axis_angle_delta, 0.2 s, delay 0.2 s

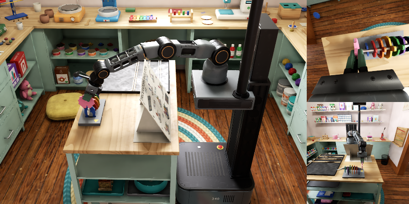R 746 226 949, 49 0 -87, 1 -100 0, 6. Base. Camera 362 1639 1879, 2 -83 -56, -100 -2 -1

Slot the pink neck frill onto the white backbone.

position: -0.3 0.0 -0.7; rotation: 0.35 0.54 0.76 0.6; gripper: 0.3
base: 0.0 0.0 0.0
